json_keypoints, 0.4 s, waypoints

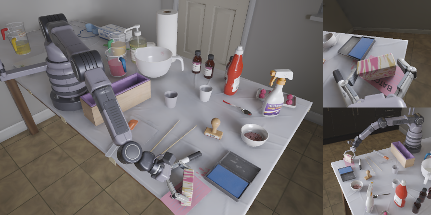R 703 133 54, 57 62 -54, 74 -68 0, 92. Camera 983 -146 633, -66 44 -61, 55 83 0
{"arm": {"points": [634.9, 57.8, 118.9, 661.9, 170.3, 54.6, 744.4, 94.8, 54.3]}}

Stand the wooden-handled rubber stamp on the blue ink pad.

{"arm": {"points": [602.9, 51.4, 147.0, 630.6, 164.1, 83.3, 712.8, 88.2, 83.0]}}
